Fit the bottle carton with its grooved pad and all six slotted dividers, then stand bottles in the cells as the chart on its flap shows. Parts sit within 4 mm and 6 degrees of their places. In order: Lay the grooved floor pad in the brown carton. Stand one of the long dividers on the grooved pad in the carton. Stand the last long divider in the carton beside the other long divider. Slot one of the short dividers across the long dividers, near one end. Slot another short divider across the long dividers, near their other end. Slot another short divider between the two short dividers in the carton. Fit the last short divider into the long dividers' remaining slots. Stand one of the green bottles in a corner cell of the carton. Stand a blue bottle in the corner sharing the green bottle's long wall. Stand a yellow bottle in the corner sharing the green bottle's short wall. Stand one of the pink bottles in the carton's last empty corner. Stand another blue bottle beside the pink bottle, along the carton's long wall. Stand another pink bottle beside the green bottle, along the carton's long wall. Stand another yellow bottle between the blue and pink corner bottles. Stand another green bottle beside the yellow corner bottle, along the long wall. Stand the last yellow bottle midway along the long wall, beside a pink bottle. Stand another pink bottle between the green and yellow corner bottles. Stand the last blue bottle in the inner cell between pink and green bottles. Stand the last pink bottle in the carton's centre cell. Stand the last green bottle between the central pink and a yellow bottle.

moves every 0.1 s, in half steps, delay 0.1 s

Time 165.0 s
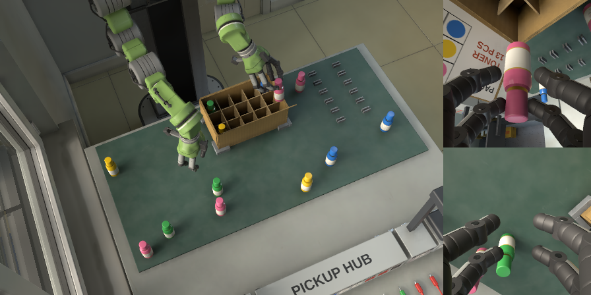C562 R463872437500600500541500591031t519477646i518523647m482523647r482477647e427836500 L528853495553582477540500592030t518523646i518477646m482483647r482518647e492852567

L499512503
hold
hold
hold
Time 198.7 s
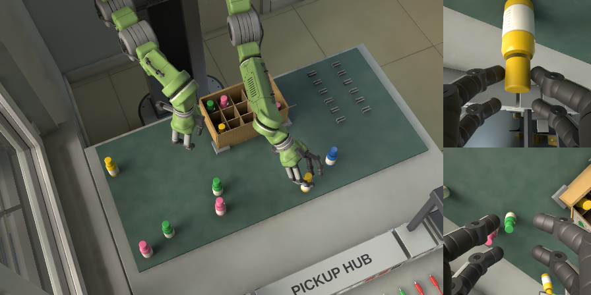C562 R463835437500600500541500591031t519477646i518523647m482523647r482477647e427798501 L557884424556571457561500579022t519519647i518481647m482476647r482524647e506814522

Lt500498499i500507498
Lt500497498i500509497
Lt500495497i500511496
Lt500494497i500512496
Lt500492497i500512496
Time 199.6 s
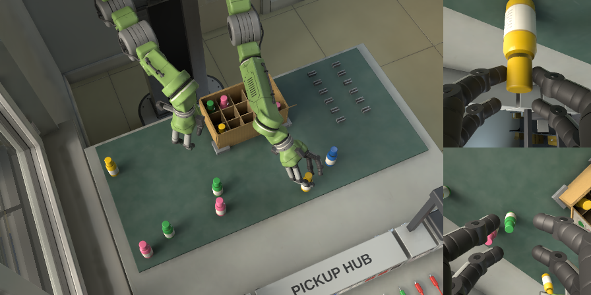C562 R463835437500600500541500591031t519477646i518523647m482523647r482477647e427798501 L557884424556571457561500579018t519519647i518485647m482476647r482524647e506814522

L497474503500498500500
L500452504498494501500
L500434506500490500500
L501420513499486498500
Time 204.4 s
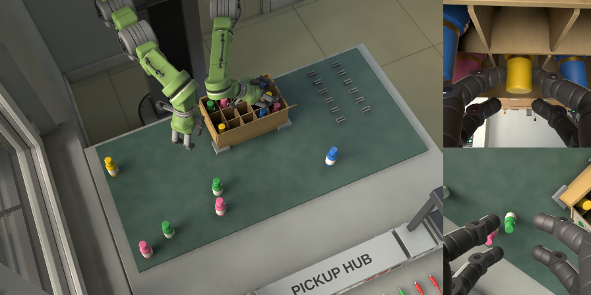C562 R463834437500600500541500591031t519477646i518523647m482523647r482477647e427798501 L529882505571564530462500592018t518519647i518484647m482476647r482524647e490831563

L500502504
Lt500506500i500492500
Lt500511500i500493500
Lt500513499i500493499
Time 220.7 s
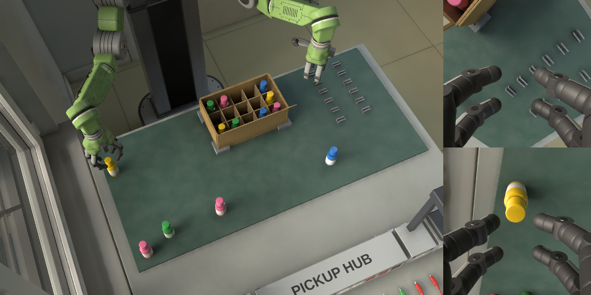C562 R391876442505600493579500561031t519477646i518523647m482523647r482477647e397829522 L565853506500600500538500592030t518523647i518477647m482476647r482524647e514812561

R500518500
R501530497
R503540497
R502538499500500500500
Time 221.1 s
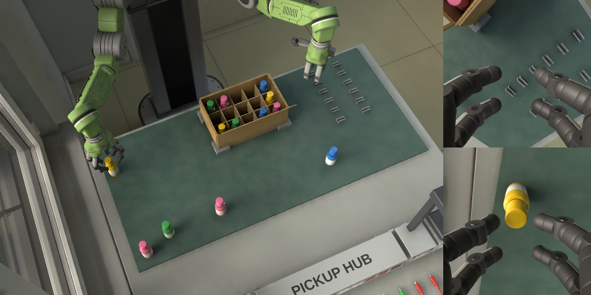C562 R392881442505600493579500561031t519477646i518523647m482523647r482476647e397830522 L565853506500600500538500592030t518523647i518477647m482476647r482524647e514812561

R501526502
R501514502
R501504502
hold
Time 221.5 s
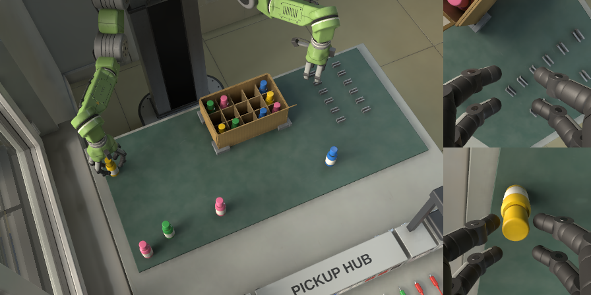C562 R392886441505600493579500561031t519477646i518523647m482523647r482476647e397832522 L565853506500600500538500592030t518523647i518477647m482476647r482524647e514812561

hold
hold
hold
R501500502
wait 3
Rt500506500i500492500
hold
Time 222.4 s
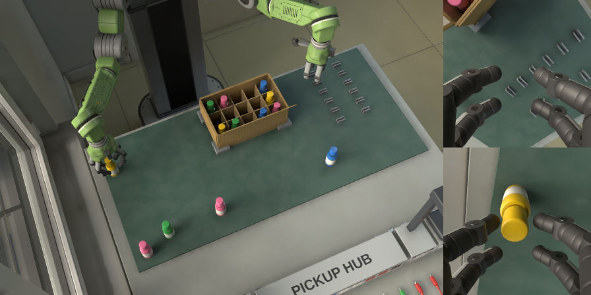C562 R392887441505600493579500561030t519477646i518523647m482523647r482476647e397832522 L565853506500600500538500592030t518523647i518477647m482476647r482524647e514812561

Rt500504500i500492500
Rt500502500i500495500
Rt499503500i500492499
Rt499505499i500490498
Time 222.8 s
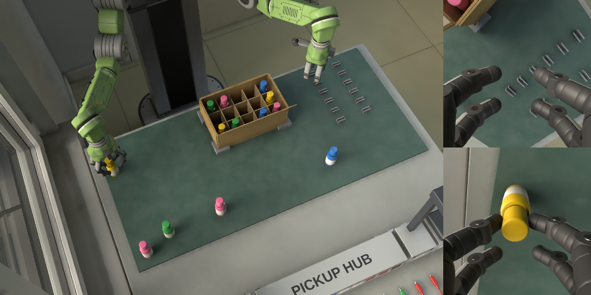C562 R392886441505600493579500561021t519480647i518517647m482523647r482476647e397832522 L565853506500600500538500592030t518523647i518477647m482476647r482524647e514812561

Rt499506499i500489497
Rt500508498i500488496
Rt501510497i500490496
Rt501511495
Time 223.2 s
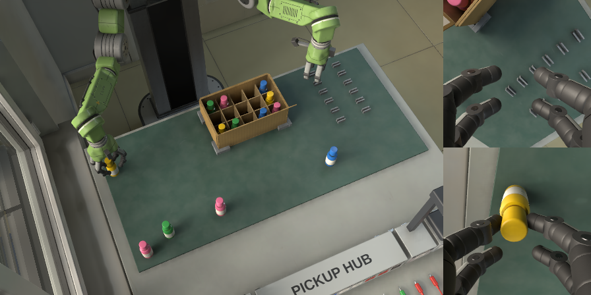C562 R392886441505600493579500561019t518481648i518516648m482523647r482476647e397832522 L565853506500600500538500592030t518523647i518477647m482476647r482524647e514812561

hold
hold
R501488502
R501476502
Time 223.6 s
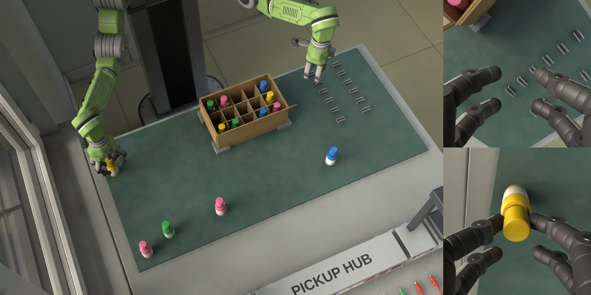C562 R392886441505600493579500561019t519483646i518517648m482523647r482476647e397832522 L565853506500600500538500592030t518523647i518477647m482476647r482524647e514812561

R500462500
R503452503
R518454512
R538460519
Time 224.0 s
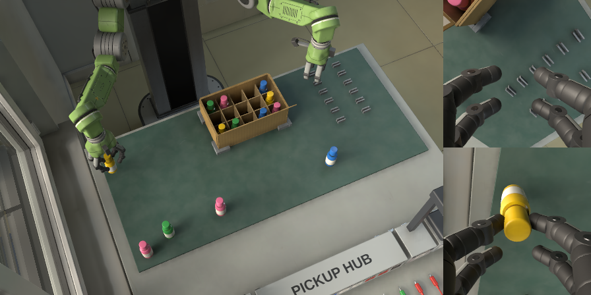C562 R393878442505600493579500561019t519483646i518518648m482523647r482476647e397830522 L564853506500600500538500592030t518523647i518477647m482476647r482524647e514812561

R561464529e516488517
R578464538502500499500
R586466543
R591468545503500501500
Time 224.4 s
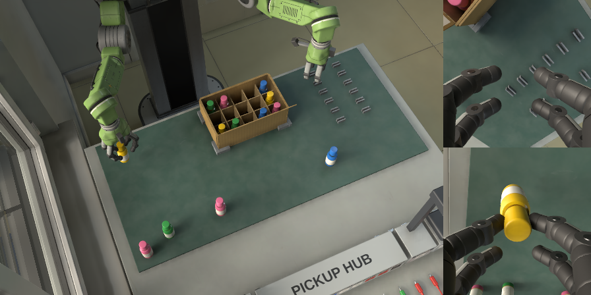C562 R407870449505600493579500561019t519483646i518518648m482523647r482476647e401828527 L565853506500600500538500592030t518523647i518477647m482476647r482524647e514812561

R591468545
R591470543
R591472543502500499500
R590472546504500500500
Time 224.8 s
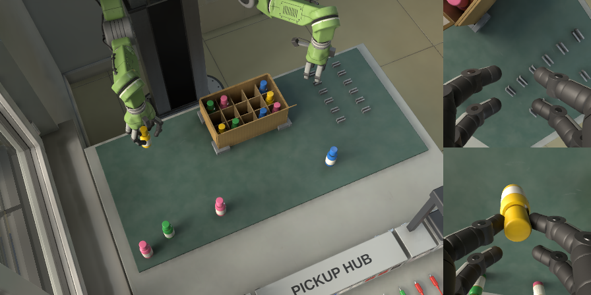C562 R427864458504600494579501561019t519483646i518518648m482523647r482476647e404827532 L565854506500600500538500592030t518523647i518477647m482476647r482524647e514812561

R590472546
R591474545504500500500
R591476545
R592476547503500501500
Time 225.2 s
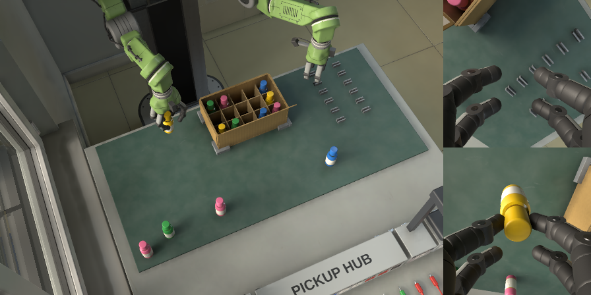C562 R447858469502600496579501561019t519483646i518518648m482523647r482476647e408824533 L565853506500600500538500592030t518523647i518477647m482476647r482524647e514812561

R590478548503500501500
R590478548504500500500
R589482548
R589486550
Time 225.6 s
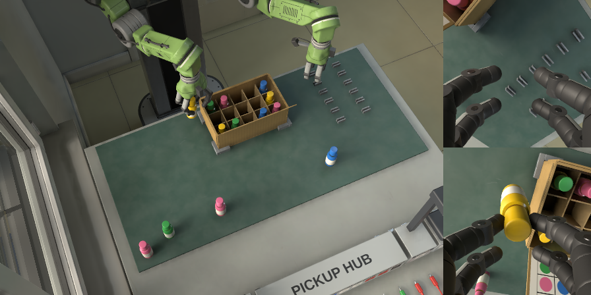C562 R467853479501600498580501561019t519483646i518518648m482523647r482476647e415820532 L565854506500600500538500592030t518523647i518477647m482476647r482524647e514812561

R590492552502500499500
R588494553
R586498554502500499500
R582500553
